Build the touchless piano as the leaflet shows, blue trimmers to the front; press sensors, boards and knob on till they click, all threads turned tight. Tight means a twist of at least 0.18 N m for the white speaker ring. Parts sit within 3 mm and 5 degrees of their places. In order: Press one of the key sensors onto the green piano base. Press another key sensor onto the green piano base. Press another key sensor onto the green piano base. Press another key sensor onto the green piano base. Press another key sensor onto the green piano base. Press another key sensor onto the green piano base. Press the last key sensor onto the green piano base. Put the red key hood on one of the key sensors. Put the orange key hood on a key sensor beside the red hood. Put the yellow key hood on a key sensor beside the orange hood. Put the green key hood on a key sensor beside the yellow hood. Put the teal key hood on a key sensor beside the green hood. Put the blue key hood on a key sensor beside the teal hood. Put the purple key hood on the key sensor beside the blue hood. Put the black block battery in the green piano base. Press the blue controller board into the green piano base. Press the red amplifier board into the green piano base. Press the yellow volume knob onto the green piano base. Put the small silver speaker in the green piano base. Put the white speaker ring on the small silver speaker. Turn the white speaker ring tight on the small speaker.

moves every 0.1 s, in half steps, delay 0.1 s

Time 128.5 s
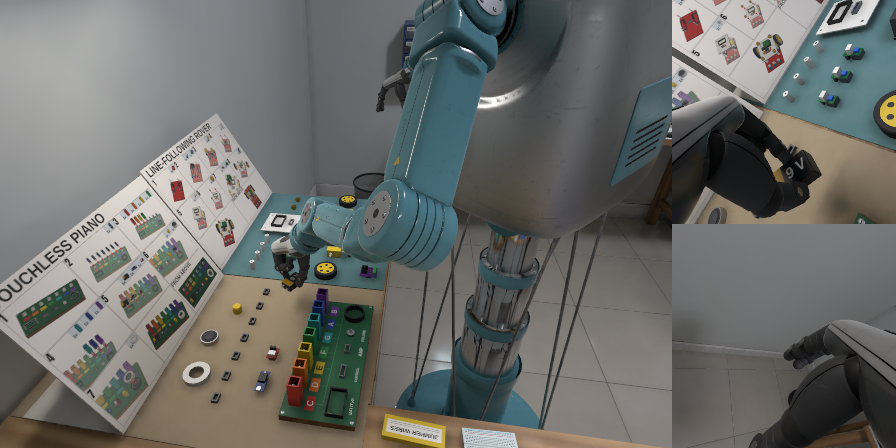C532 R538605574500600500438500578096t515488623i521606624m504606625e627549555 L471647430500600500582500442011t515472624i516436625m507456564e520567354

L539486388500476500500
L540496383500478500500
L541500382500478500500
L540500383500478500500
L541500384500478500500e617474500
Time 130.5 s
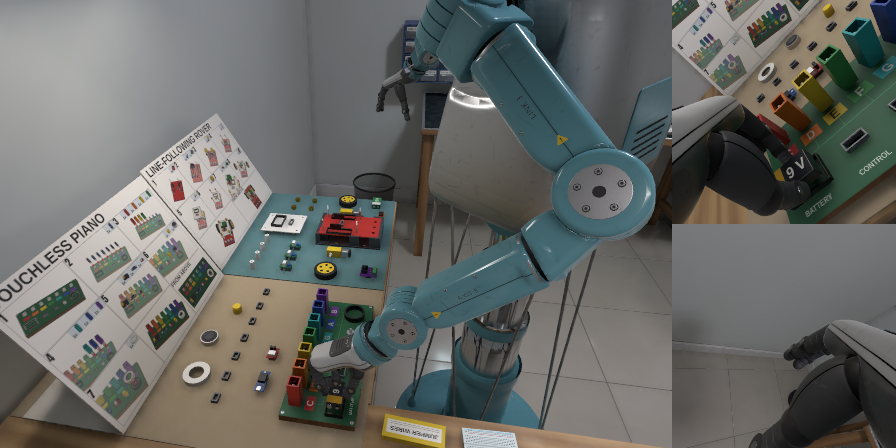C532 R538604574500600500438500578096t515488623i521606624m504606625e627549555 L494657366499600497599500483011t516472625i516436625m507455563e569560354

L500514500t501489497i501509498
L500512500
hold
hold
L500502500
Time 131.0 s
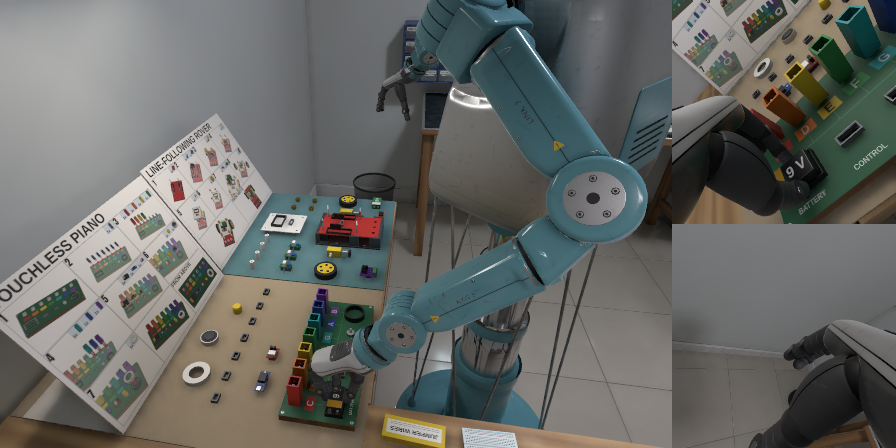C532 R538604574500600500438500578096t515488623i521606624m504606625e627549555 L494660366500600496599500483011t516471624i516435625m507455563e568562354

hold
Lt500492498i500508498
Lt500497499i500503499
Lt500501500i500499500
L500500500
Lt501502500i501498500
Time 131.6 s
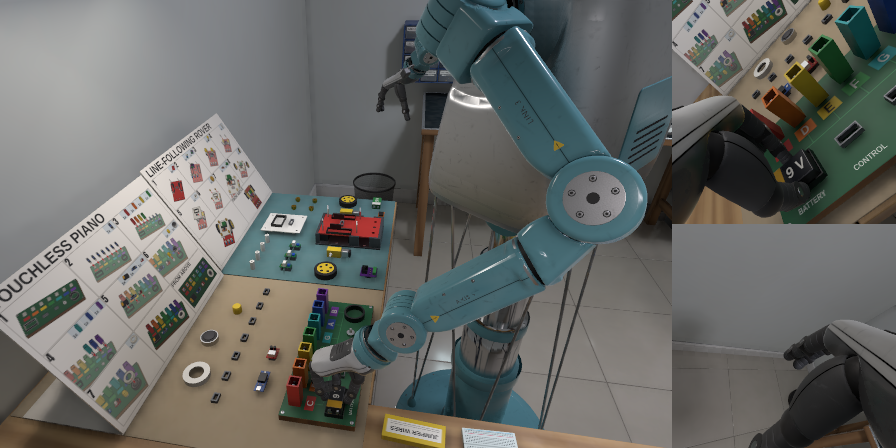C532 R538604574500600500438500578096t515488623i521606624m504606625e627549555 L494660366500600496599500483013t515473624i515434625m507455563e569562355

Lt500502500i500497500
Lt500506500i500494500m500500502
Lt500506500i500494500m500501506
Li500496500m500502507
Lt500502500m500501507
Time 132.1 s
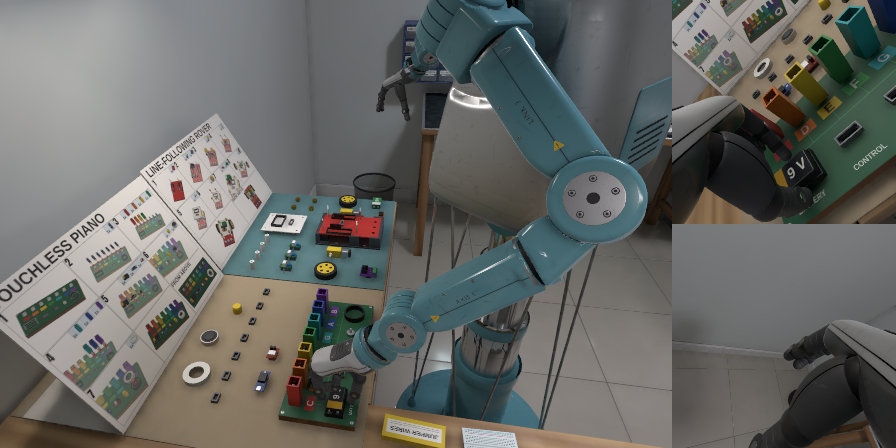C532 R538604574500600500438500578096t515488623i521606624m504606625e627549555 L494660366500600496599500483022t516479624i516427625m507457568e569562355

Li499500500m500500505
hold
Lm500499502
L500498500
L500494500
L500478500
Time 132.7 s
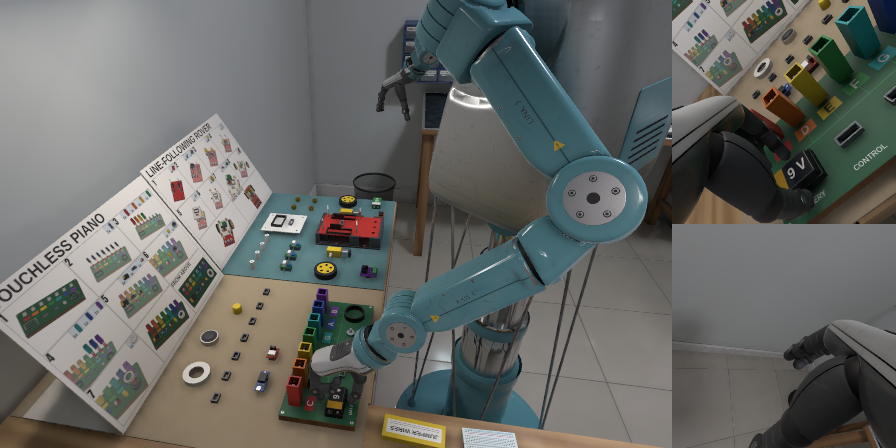C532 R538604574500600500438500578096t515488623i521606624m504606625e627549555 L494659366500600496599500483023t516480624i515427625m507456574e569561354

L497460500
L482436506
L461424514502500499500
L428444527503500500500
L400476537503502500500t499497500i500503500
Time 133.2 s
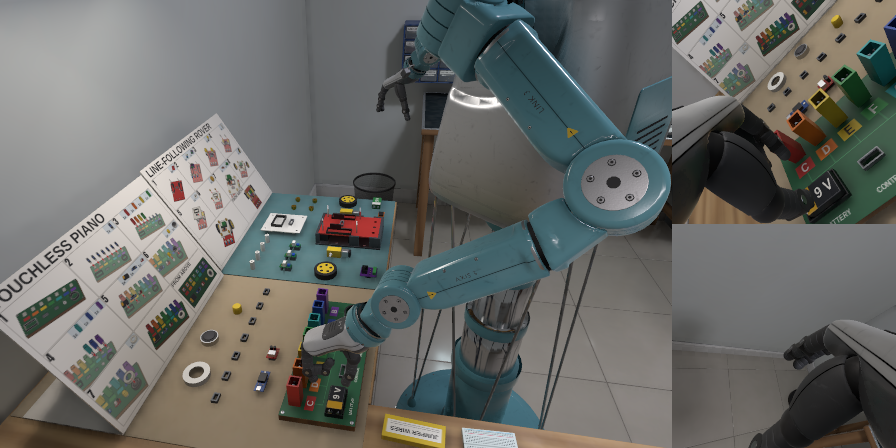C532 R538604574500600500438500578096t515488623i521606624m504606625e627549555 L488645368500600497599500483023t516480624i515427625m507456574e568557351

L385492544504502499500t499495500i500505500
L388498541504500499500t500495500i500505500
L411524532t500498500i500503500
L438552521501500502500t501494499i501506499m500500499
L468558511t500499500i500502500m499500500
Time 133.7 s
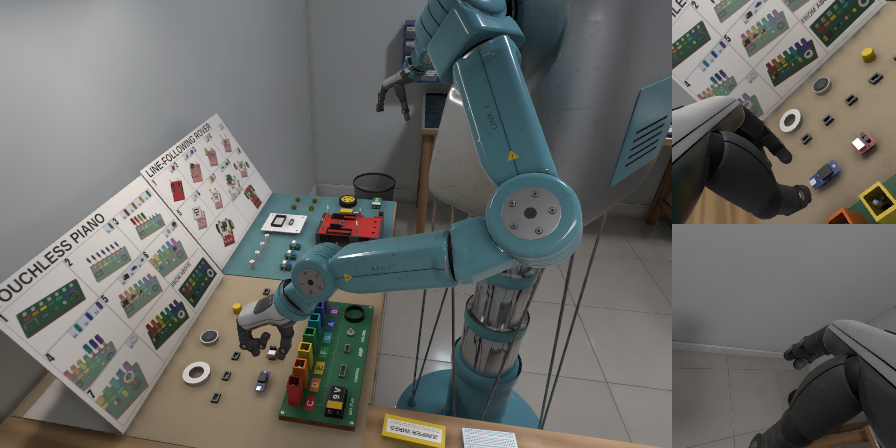C532 R538604574500600500438500578096t515488623i521606624m504606625e627549555 L462647378500600500599500483016t515475624i515432626m507456574e546570353

L491544504t500496499i500505499m500500499
L501524502t500501500i500498500m500500501
Li500498500
hold
hold
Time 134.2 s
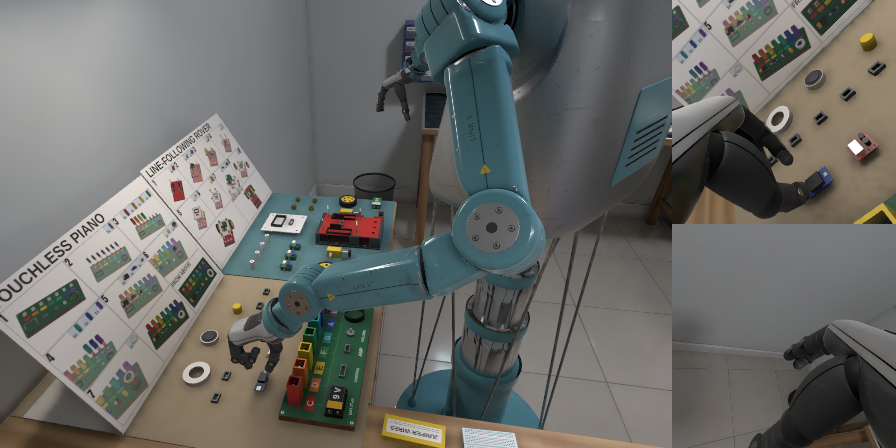C532 R538604574500600500438500578096t515488623i521606624m504606625e627549555 L459655379500600500598500482013t515473624i516433625m506456574e544572356

L500508500
L501516502
L501528502
L502534499
L500530500
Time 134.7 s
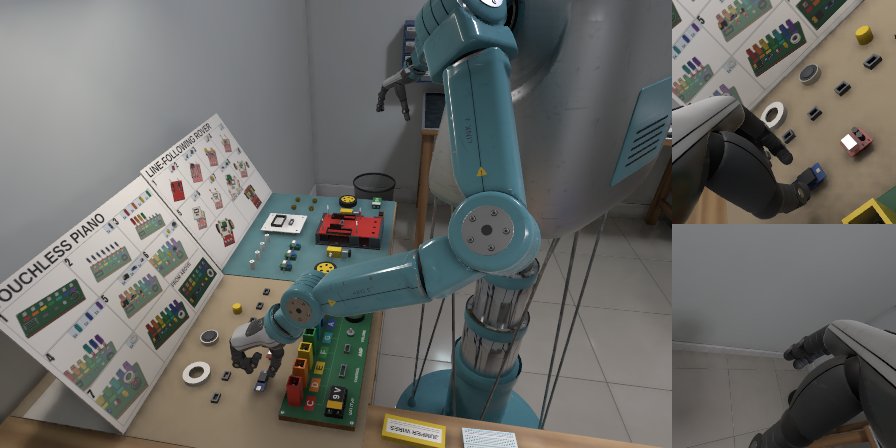C532 R538604574500600500438500578096t515488623i521606624m504606625e627549555 L460660379500600500598500483013t515473624i516433625m506456574e543574358

L500522500
hold
hold
L500500500
Lt500496500i500504500
hold
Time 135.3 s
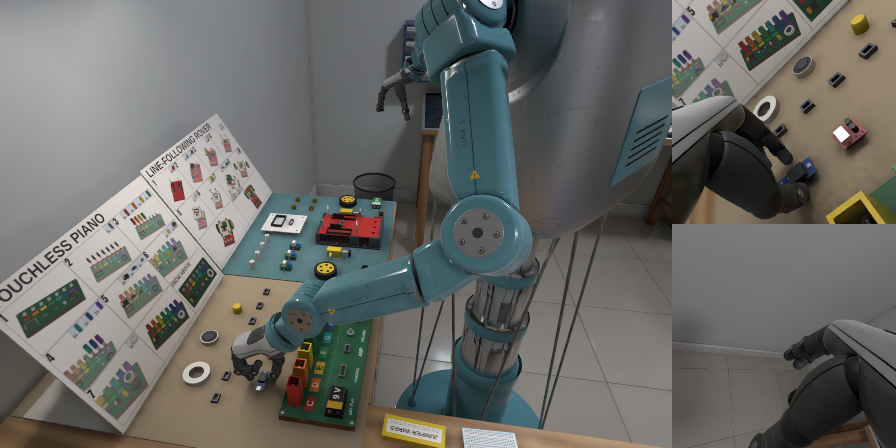C532 R538604574500600500438500578096t515488623i521606624m504606625e627549555 L460663379500600500598500482012t515472624i516434625m506456574e542576359

Li500504500
Lt500497500i500504500
Li500504500
Lt499497500i500504500
Lt499502500i500504500
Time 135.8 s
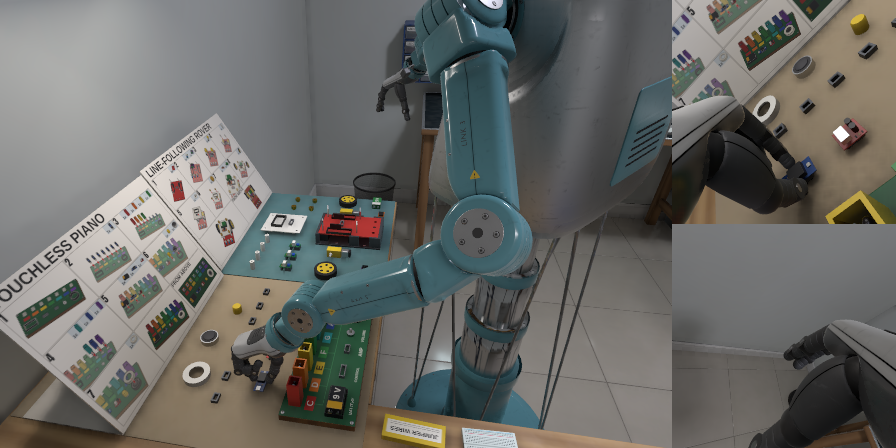C532 R538604574500600500438500578096t515488623i521606624m504606625e627549555 L460663379500600500598500483005t515468624i516440625m506456574e542576359

hold
Lt501496499i501504499m500500499
Lt501490498i501508497m500500497
Lt501486496i502511495
Lt501488497m500500497
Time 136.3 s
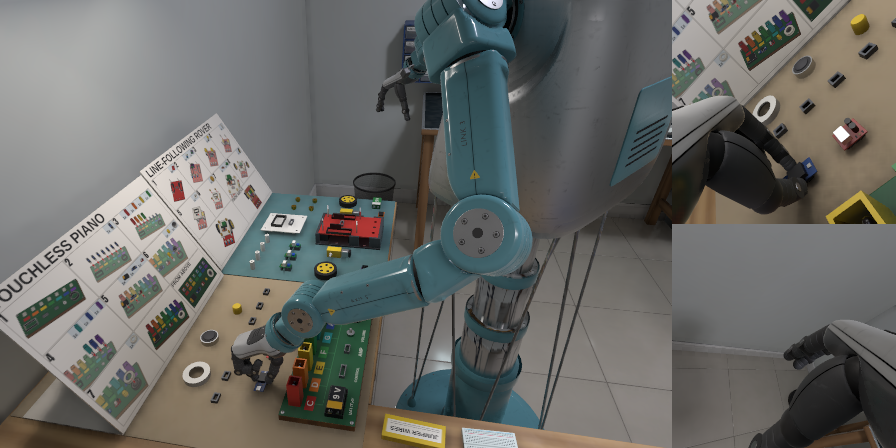C532 R538604574500600500438500578096t515488623i521606624m504606625e627549555 L460663379500600500598500483003t515467624i516443625m506456572e542576359

Lt501488497i502511496m500500497
Lm500500497
Lm500500497
Lm500500497
hold
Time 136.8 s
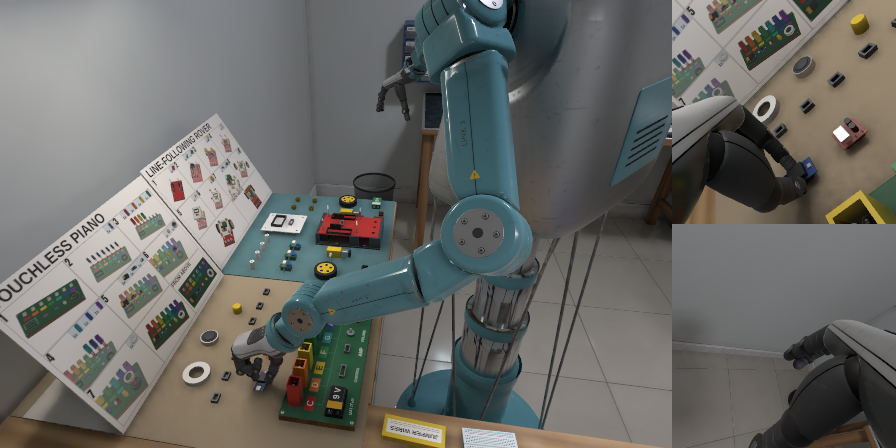C532 R538604574500600500438500578096t515488623i521606624m504606625e627549555 L460663379500600500598500483002t515467624i516443625m507456568e542576359

L500492500m500500497
L500478500
L500454500m500500497
L500426500
L518418501
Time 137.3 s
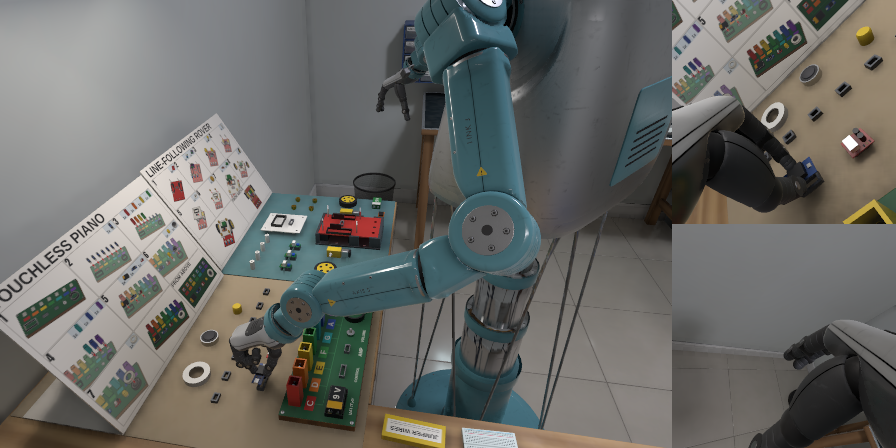C532 R538604574500600500438500578096t515488623i521606624m504606625e627549555 L460654379500600500598500483002t515467624i516443625m507456564e545572355

L548428504
L580454507
L603482508
L614500509502500499500
L616506511
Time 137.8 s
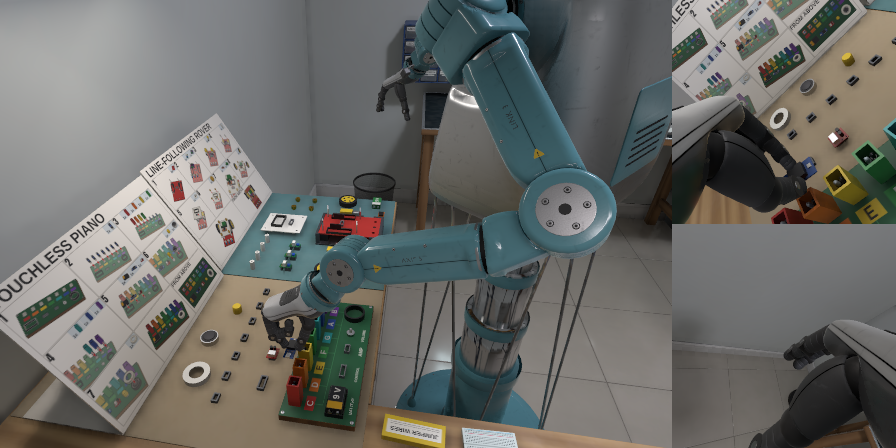C532 R538604574500600500438500578096t515488623i521606624m504606625e627549555 L481643381500600500598500483002t515467624i516443625m507456563e566564355

L596524508
L566554505
L537566502e505514514
L514554502e489516506
L503532500e490512503
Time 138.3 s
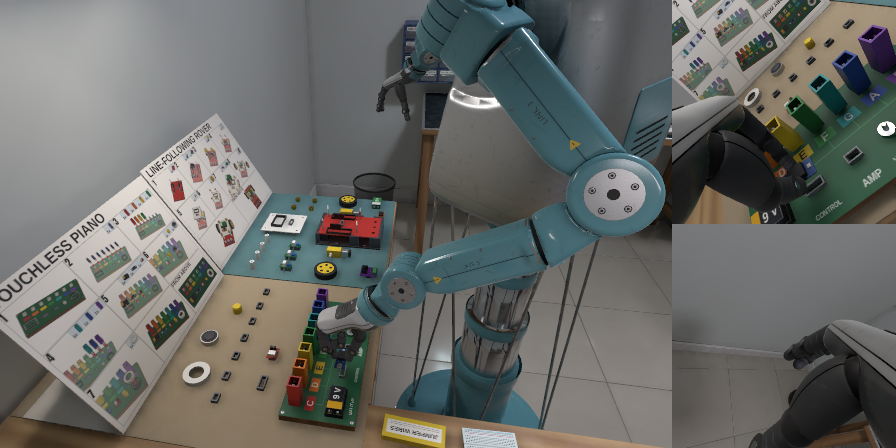C532 R538605574500600500438500578096t515488623i521606624m504606625e627550555 L496655382500600500598500483002t515467624i516443625m507456563e575564360

hold
L500502500
hold
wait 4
L499500498
hold
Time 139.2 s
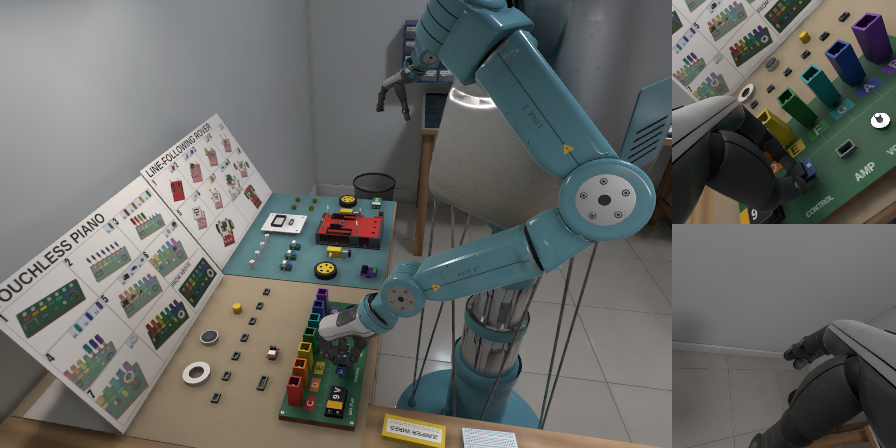C532 R538604574500600500438500578096t515488623i521606624m504606625e627549555 L496656382500600500598500483002t515467624i516443625m507456563e575564360

hold
hold
L500502500504500499500
L500506500507500500500
L502510499
L502514499
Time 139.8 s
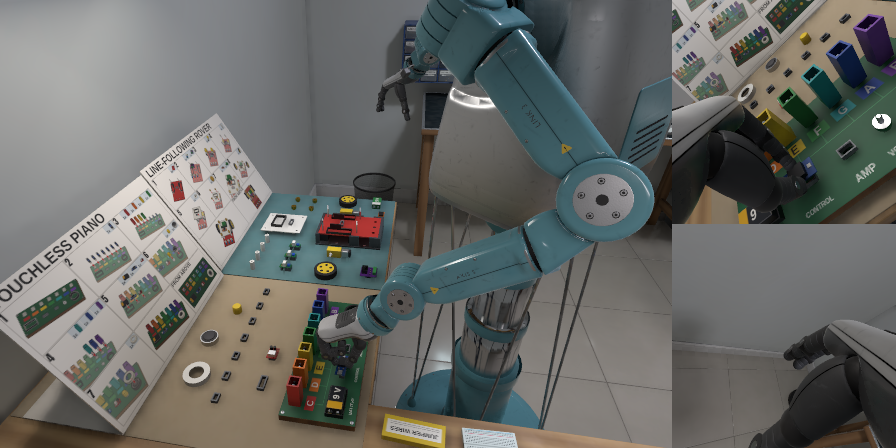C532 R538604574500600500438500578096t515488623i521606624m504606625e627549555 L496657382500600503598500483002t515467624i516443625m507456563e573564359

L502518499
L502520499
L502518499
L503520498t501488496i501510497m500499499
Lt501489497i501508498
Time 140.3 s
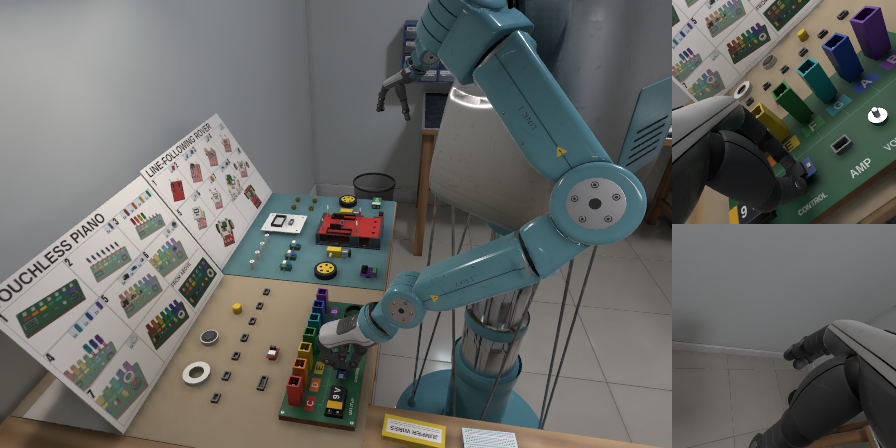C532 R538604574500600500438500578096t515488623i521606624m504606625e627549555 L496660382500600504598501483002t515467624i516443625m507456563e572565359

L503518498500500497500t500495499i500504499m500500501
Li501505499m500501503
hold
L503516498m500500503
L502508499
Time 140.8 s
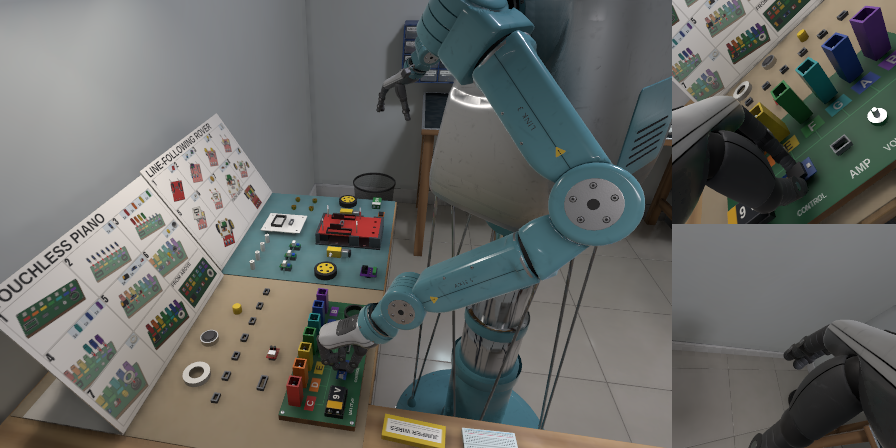C532 R538605574500600500438500578096t515488623i521606624m504606625e627550555 L496660382500600505598501482003t515468624i516443625m507456565e571565359

L502498499t500495499i500503499m500500501
L500496500t500498500i500501500m500500499
Lt500501500i500500499
L500498500t500501500i500499500
L500494500t500502500i500499500
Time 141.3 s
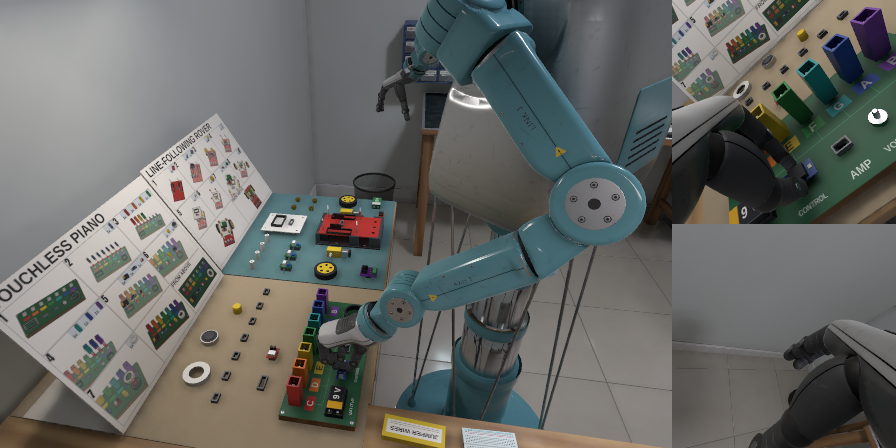C532 R538604574500600500438500578096t515488623i521606624m504606625e627549555 L496659382501600504598500483005t515469625i516442625m507456566e572565359

L500480500t500502500i500498500
L498460501t500505500i499493500m500501501
L486438505t500504500i499492500m500502504
L466426511t500502500m500501505
L432448523497500500500m499500505
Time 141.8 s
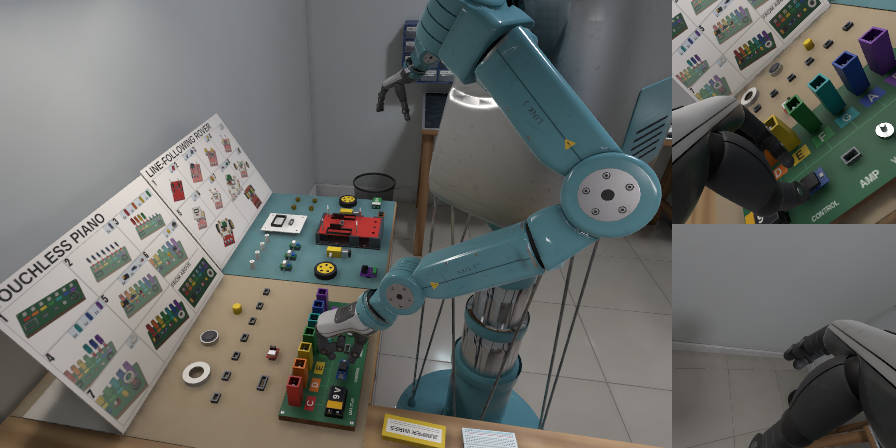C532 R538604574500600500438500578096t515488623i521606624m504606625e627549555 L494649383501600504598500483013t515474625i515435625m507457568e573560356

L404482535496500501500m499499504
L389498538m500500502
L390504537496500501500m500500502
L408524531
L431544524
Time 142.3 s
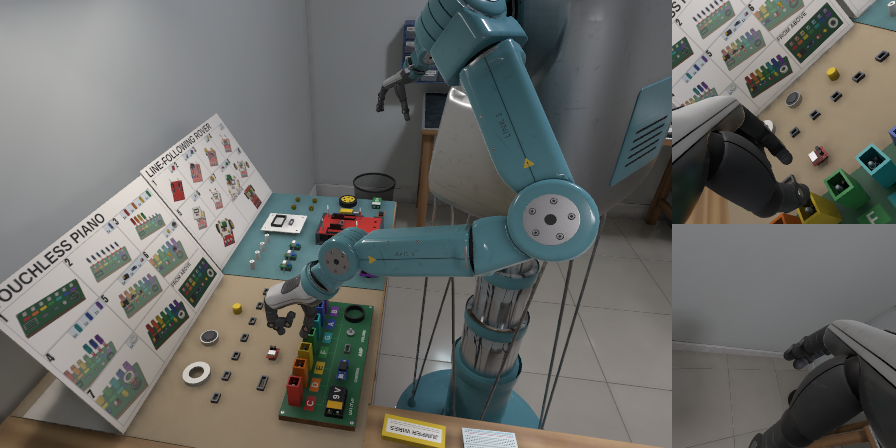C532 R538604574500600500438500578096t515488623i521606624m504606625e627549555 L469646391500600501598500482014t515474625i515433625m506457573e553574359

L462548513498500501500m500499501
L486538505
L501522502
hold
hold
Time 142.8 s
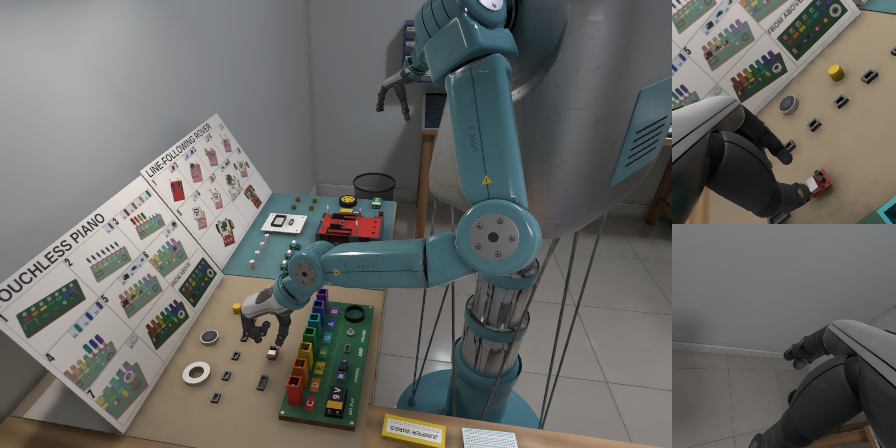C532 R538604574500600500438500578096t515488623i521606624m504606625e627549555 L462655394500600500598500482014t515474625i515433625m506456574e548579363

hold
L500506500
L500516500500498500500
L500528500
L502534499500498500500
L500530500
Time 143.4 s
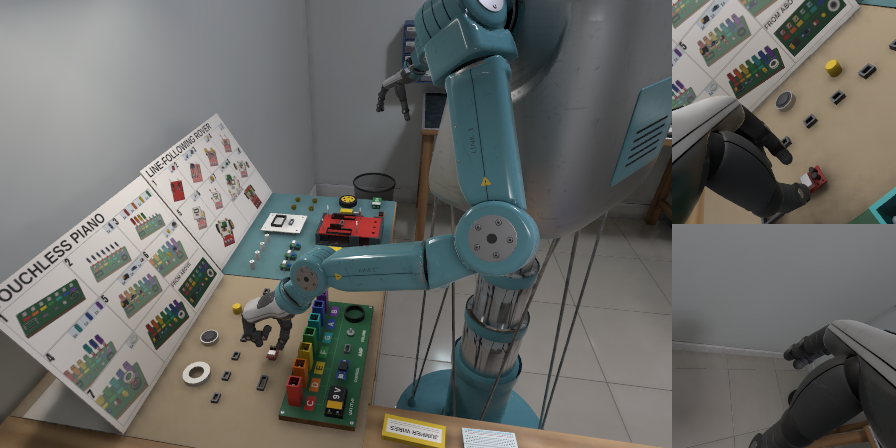C532 R538604574500600500438500578096t515488623i521606624m504606625e627549555 L462659394500600500599500484014t515474625i515433625m506456574e547581366

L500520500
L500510500
hold
hold
Lt500496500i500503500
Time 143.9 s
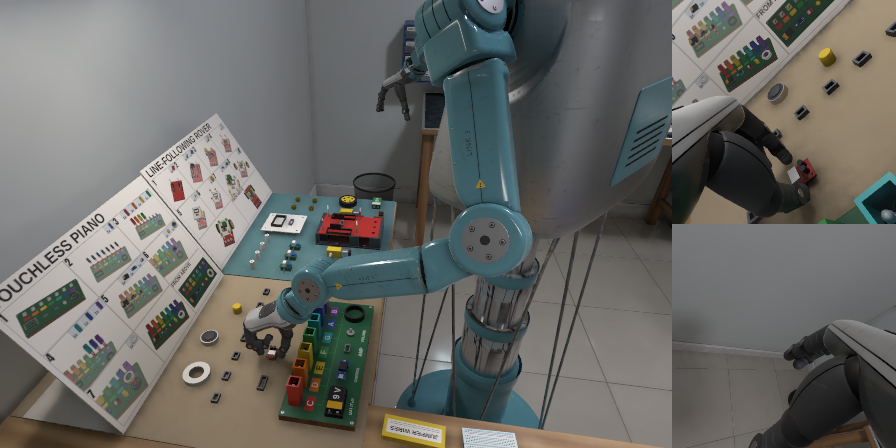C532 R538604574500600500438500578096t515488623i521606624m504606625e627549555 L462663394500600500599500484014t515474625i515433625m506456574e546582367

Lt500494500i500505500
Li500505500
Lt500495500i500505500
Lt500495500i500505500
Lt500500499i501505500
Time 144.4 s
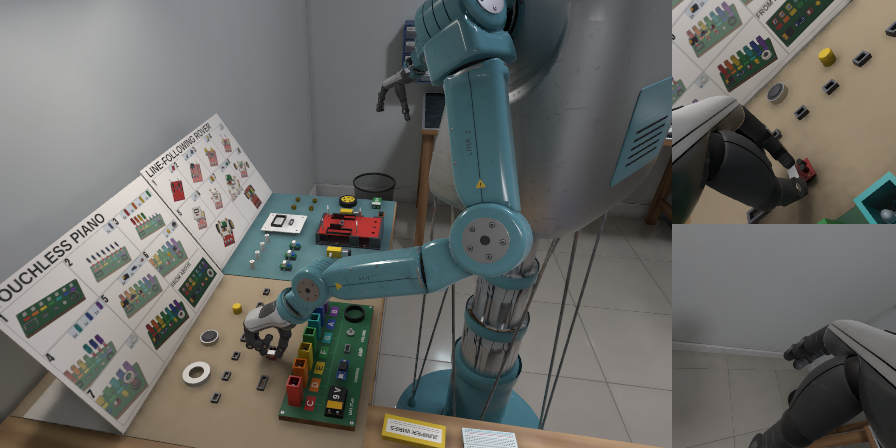C532 R538604574500600500438500578096t515488623i521606624m504606625e627549555 L462663394500600500599500484004t515467625i515440626m506456574e547582367

Li501506500
Lt501495499i501503499
Lt501489498i501506498m500500498
Lt501485496i501509496m500500497
Lt501487496m500500497
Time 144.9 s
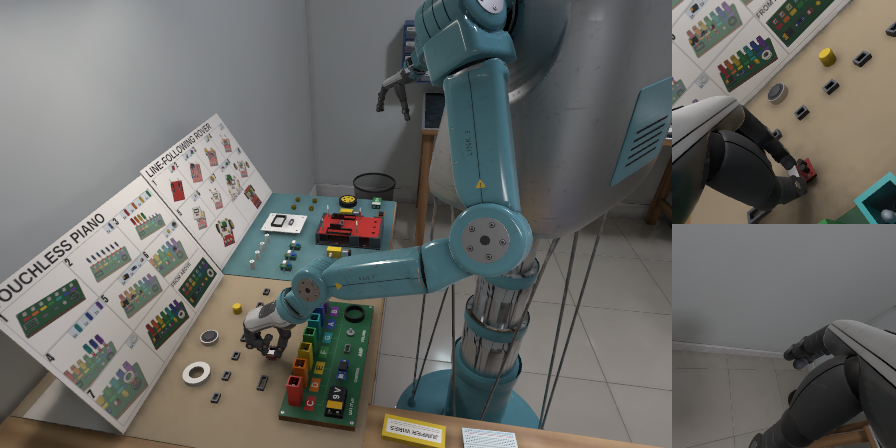C532 R538604574500600500438500578096t515488623i521606624m504606625e627549555 L462663394500600500599500484002t515466624i516442626m506456573e547582367

Li502511496m500500497
Lm500500497
Lm500500497
hold
L498498501m500500497
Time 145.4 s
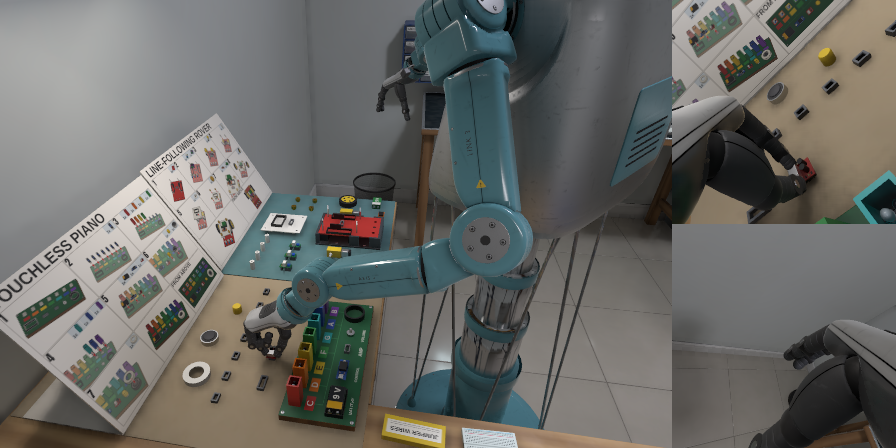C532 R538604574500600500438500578096t515488623i521606624m504606625e627549555 L462663394500600500599500484002t515465624i516442625m506456568e547582367

L498486501
L500468500
L500440500m500500497
L507420500
L530420500
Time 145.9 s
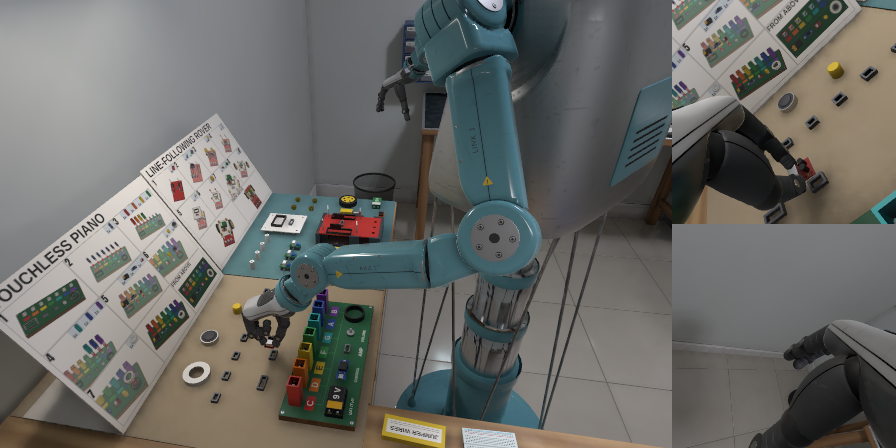C532 R538604574500600500438500578096t515488623i521606624m504606625e627549555 L463651394500600500599500484001t515465624i516441625m507456564e549578363

L563438500m500499498
L593468500
L608492501500502500500
L616506501e597454510
L610514500e578446501
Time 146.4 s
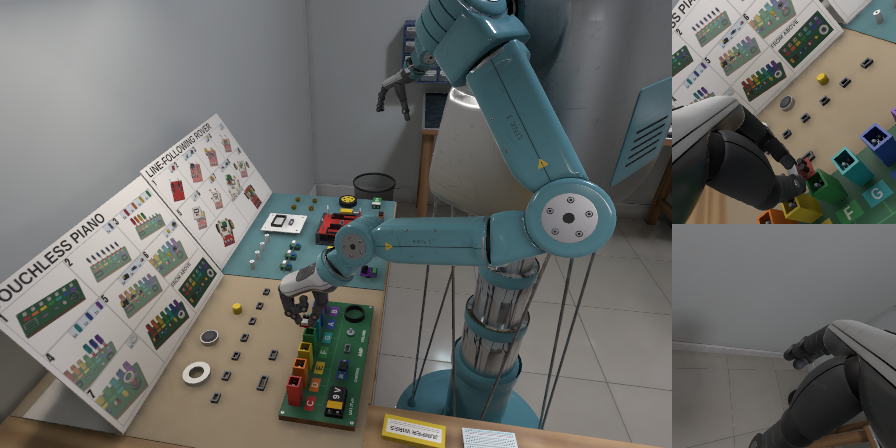C532 R538605574500600500438500578096t515488623i521606624m504606625e627550555 L486643394499600500599500483002t515465624i516441625m507455562e572568362

L583540500e539464496
L550564500502502499500e506492498
L523562500e490512503
L508542501e490516507
L501520502e494510505
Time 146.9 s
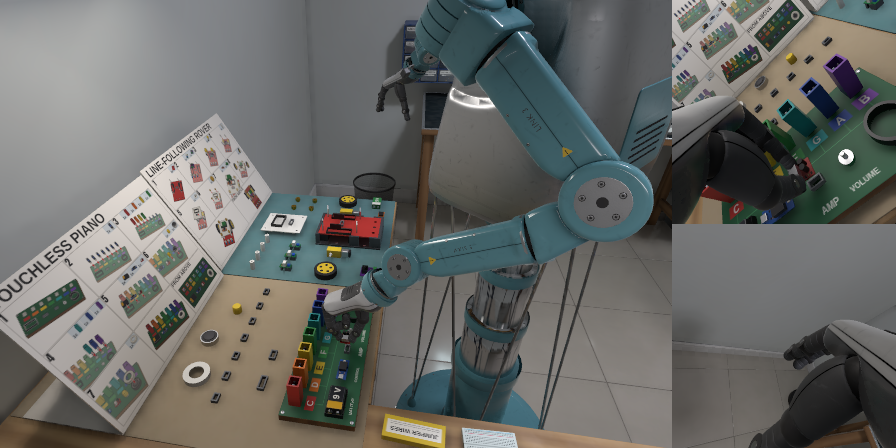C532 R538605574500600500438500578096t515488623i521606624m504606625e627550555 L498655394500600500598500482002t515465624i516441625m507455562e576566363

L500506500
Lt502489497
hold
L500500500500498500500
L502502499501492502500
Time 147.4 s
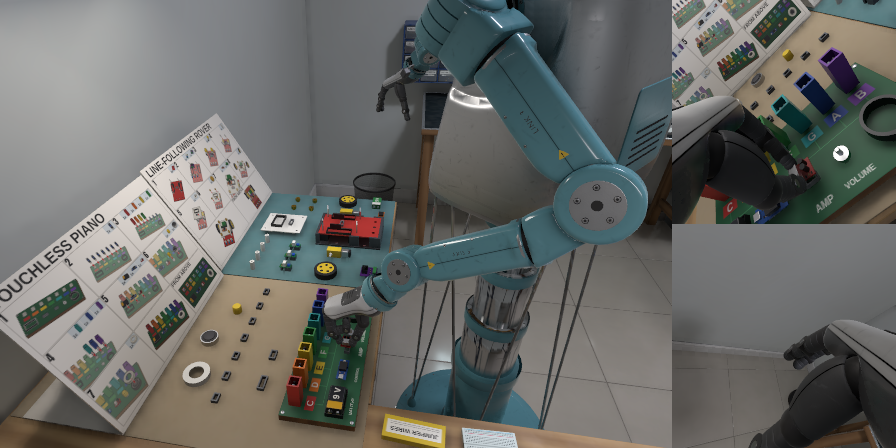C532 R538604574500600500438500578096t515488623i521606624m504606625e627549555 L498656394500600500598500483002t515465624i516441625m507455562e576566363

L503504498504488505500e519504518
L503508498
L503514498
L500520497e494508502
L500522497e490508500
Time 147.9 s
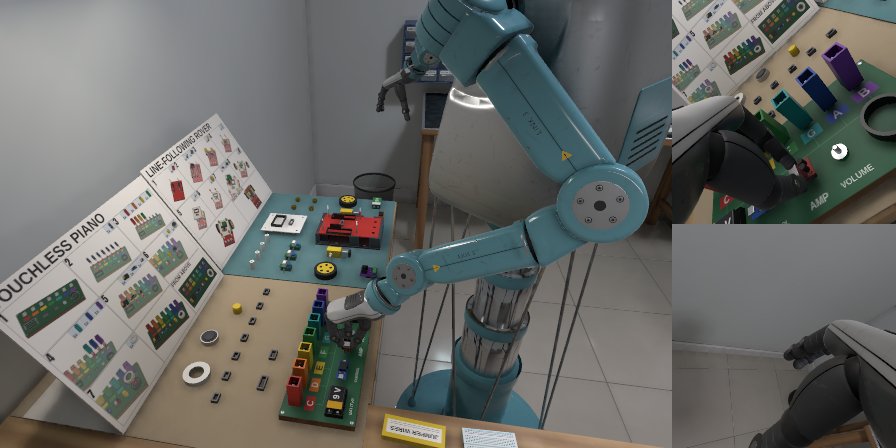C532 R538604574500600500438500578096t515488623i521606624m504606625e627550555 L499659393498600502599503488002t515465624i516441625m507455562e577568366

L502520499e492506499
L504520499e493506500
L503520498499498498500e495506504
hold
hold
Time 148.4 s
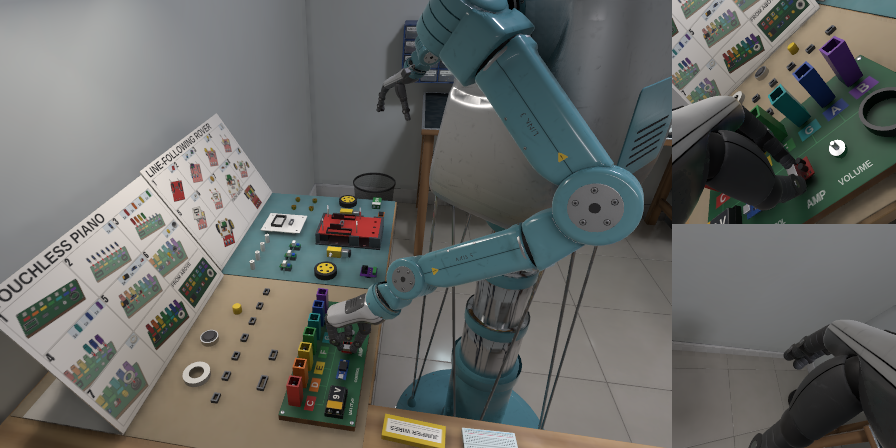C532 R538604574500600500438500578096t515488623i521606624m504606625e627549555 L499660393497600502599503488002t515465624i516442625m507455562e576568365

hold
L502508499
L501500502t501491498i501508498e497496492
L500498503t500497499i500503499e494496489
L500498500t500501500i500500499e494496489
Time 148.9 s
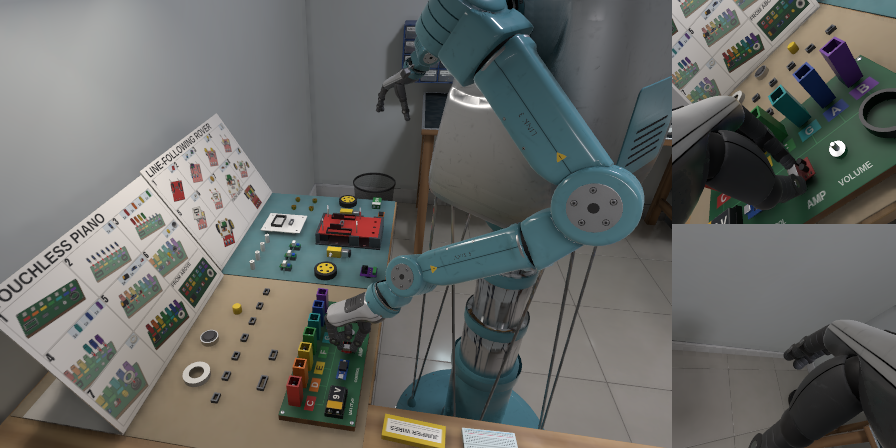C532 R538605574500600500438500578096t515488623i521606624m504606625e627550555 L499659394498600502599503489003t515466625i516441626m507455562e575567364

L500498500t500501500i500499500e494496492
L500494500t500502500i500498500e494494492
L500478500t500502500i500498500
L496458501t500505500i499495500m500500502
L480438510t500506500i499494500
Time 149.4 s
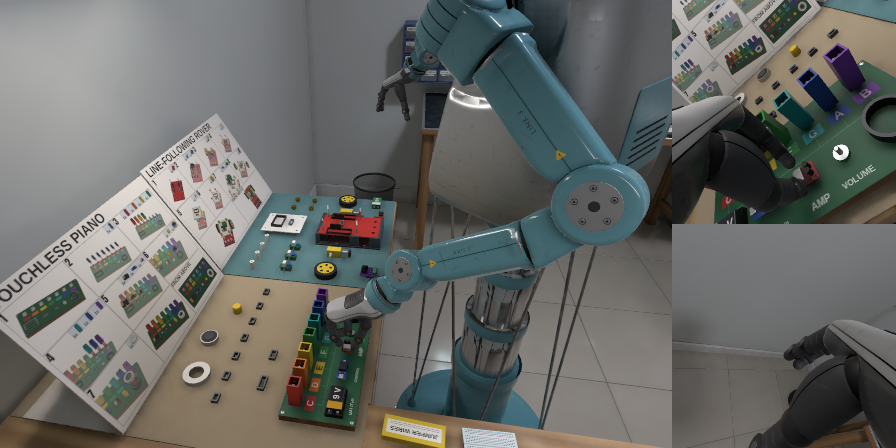C532 R538604574500600500438500578096t515488623i521606624m504606625e627549555 L499655394498600501599502489008t515469625i516437625m507455563e575564360

L460430523500502500500m500501507
L429456538m500501508
L404488552499504498500i500499500
L389506558t501503500i500497500m500499503e385562506
L389508558499502498500m500500502
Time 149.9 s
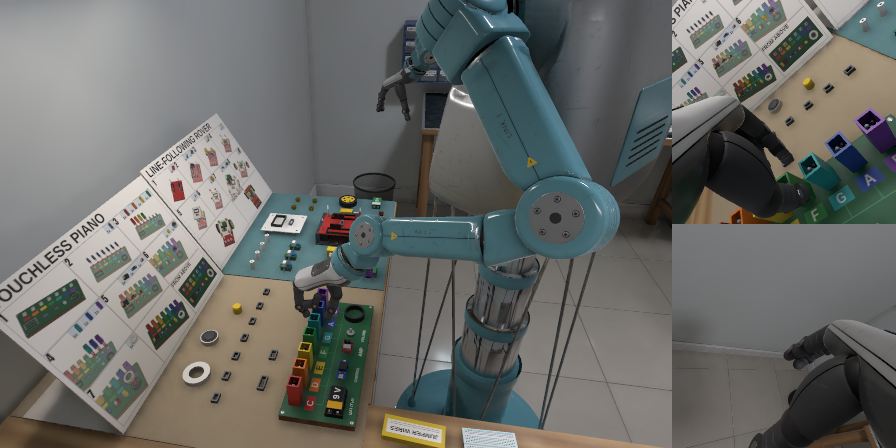C532 R538604574500600500438500578096t515488623i521606624m504606625e627549555 L479646404498600501599502486015t515474625i515432625m507456571e556571357

L392506559499502498500
L393506560500504500500t500501500m500500502
L390508560500504500500m500500502
L392508559
L401518554499502498500
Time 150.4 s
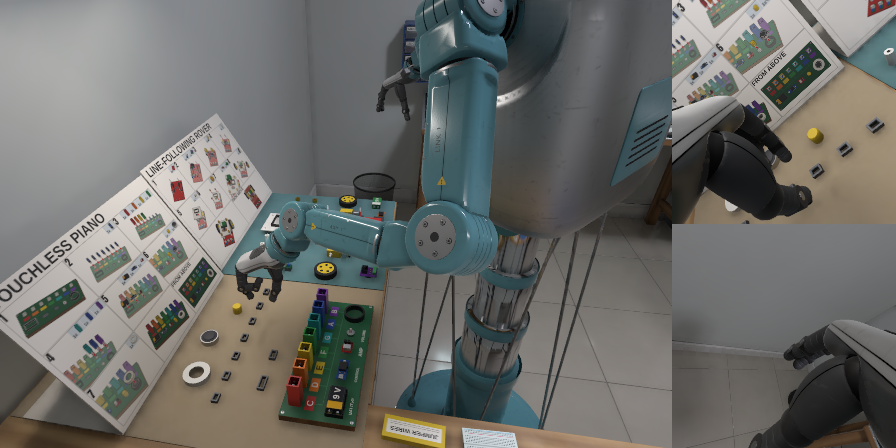C532 R538604574500600500438500578096t515488623i521606624m504606625e627549555 L450648420500600501599500484018t515476625i515430625m507456574e527582368

L416530545499504498500
L448536527
L480536510
L500524503
hold
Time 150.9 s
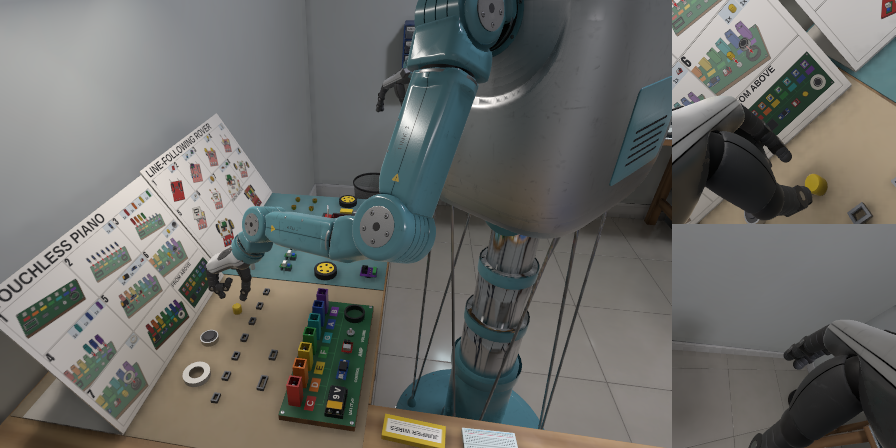C532 R538604574500600500438500578096t515488623i521606624m504606625e627549555 L438656426501600500598499482018t515477625i515430625m507456574e516585379

hold
hold
L500508500
L502516499
L503526500
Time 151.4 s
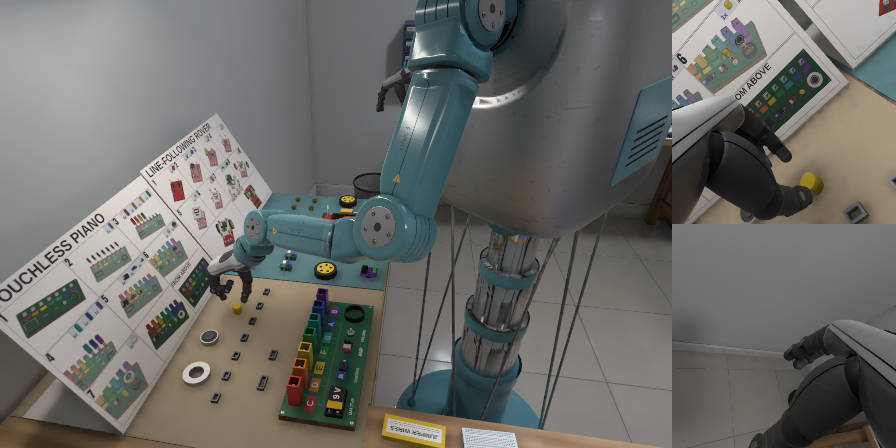C532 R538604574500600500438500578096t515488623i521606624m504606625e627549555 L438658427500600500598500482018t515477625i515430625m507456574e517586379

L501532502
L501530502
L500522500
hold
L500504500
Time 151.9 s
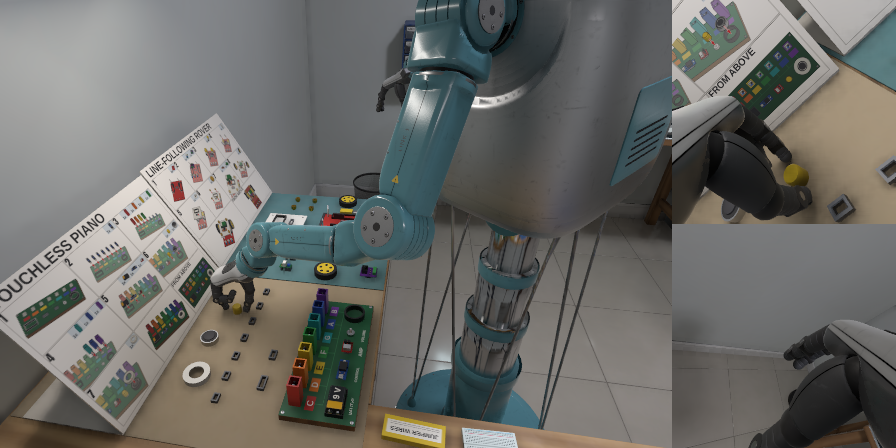C532 R538604574500600500438500578096t515488623i521606624m504606625e627549555 L439664427500600500598500482018t515477625i515430625m507456574e517587382

L500500500
Lt500494500i500505500
hold
Li500505500
Lt500495500i500505500
